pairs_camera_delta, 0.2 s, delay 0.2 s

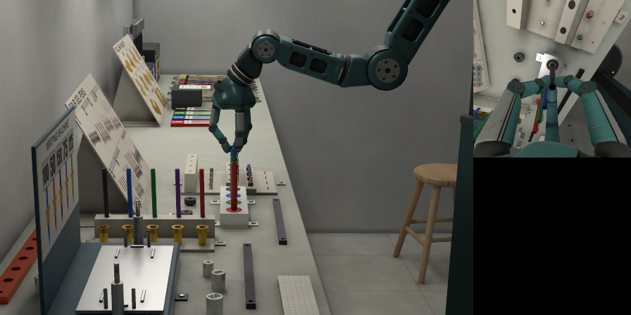R -8 -24 1795, -1 97 25, 98 6 -19, 9, tips 0 -12 152, 11 7 152, -11 6 152. Base. Camera 564, 1 -97 -25

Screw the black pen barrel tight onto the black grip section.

position x=+1 y=+0 z=+0 rotation rx=-0.2 ry=+43.0 rz=+10.9 grip=-9 thumb thumb_x=+0 thumb_y=+7 thumb_z=-4 index index_x=-7 index_y=-4 index_z=-4 middle middle_x=+7 middle_y=-4 middle_z=-4 | base forward=+0 left=+0 turn_left=+0.0
